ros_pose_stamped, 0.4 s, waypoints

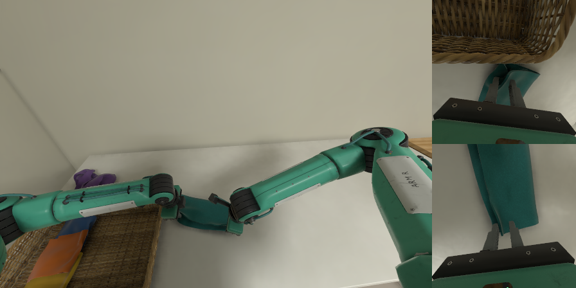R 444 -91 48, 26 10 -96, 92 -31 22, 22. L 505 112 51, 21 -9 -97, 97 -8 22, 22. Base. Head -5 36. Camera 143 -7 646, 80 -7 -59, -9 -100 0
right_pose: {position: {x: 0.4437, y: -0.0911, z: 0.0482}, orientation: {x: 0.799, y: 0.584, z: 0.135, w: 0.037}}
right_gripper: {position: 0.0221}
left_pose: {position: {x: 0.5048, y: 0.1121, z: 0.0507}, orientation: {x: 0.734, y: 0.669, z: 0.046, w: 0.106}}
left_gripper: {position: 0.0222}
base: {forward: 0.0000, left: 0.0000, turn_left: 0.000}
head: {pan: -0.088, tilt: 0.629}

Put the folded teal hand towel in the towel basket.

right_pose: {position: {x: 0.4218, y: -0.0838, z: 0.0506}, orientation: {x: 0.801, y: 0.590, z: 0.103, w: -0.005}}
left_pose: {position: {x: 0.4820, y: 0.1169, z: 0.0535}, orientation: {x: 0.737, y: 0.672, z: 0.009, w: 0.070}}
base: {forward: 0.0001, left: 0.0000, turn_left: 0.000}
head: {pan: -0.086, tilt: 0.630}
